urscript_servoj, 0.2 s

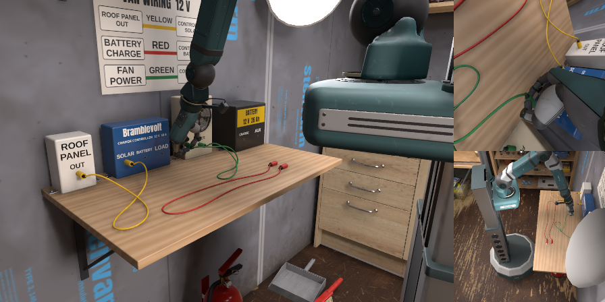R joints 13 45 114 -3 -86, 549 -145 73, 14 -65 -75, 47 71 -53, 2, tips 17 35 105, 19 58 108, 7 45 62. Torso joints 786. Base. Camera 32 614 322, 44 -85 -27, -89 -46 1
servoj([0.2252, 0.7884, 1.9830, -0.0495, -1.4977])
rq_move(250)
set_thumb([0.017, 0.035, 0.105])
set_index([0.019, 0.058, 0.108])
set_middle([0.007, 0.045, 0.062])
set_torso([0.786])
set_base([0.000, 0.000, 0.0000])

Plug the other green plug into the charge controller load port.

servoj([0.1157, 0.8440, 1.8681, 0.0712, -1.6018])
rq_move(255)
set_thumb([0.020, 0.049, 0.098])
set_index([0.022, 0.041, 0.097])
set_middle([0.007, 0.045, 0.063])
